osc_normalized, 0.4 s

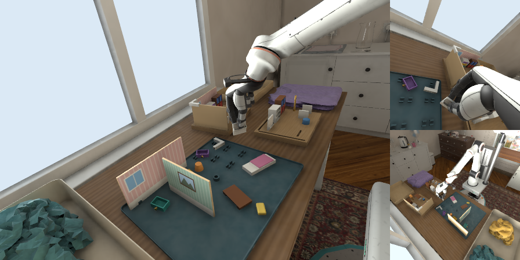R 607 -96 120, -1 0 -100, 83 -56 0, 1, tips 21 56 177, 33 79 178, 9 78 178, -14 60 80, -31 60 72. Base. Camera 267 529 486, 60 -65 -47, -78 -61 -14

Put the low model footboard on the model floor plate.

[-0.183, -0.177, 0.109, -0.021, 0.020, -0.685, 0.99, 0.000, 0.000, 0.000, 0.000, 0.000, 0.000, 0.000, 0.000, 0.000, 0.000, 0.000, 0.000, 0.000, 0.000, 0.000, 0.000, 0.000, 0.000]
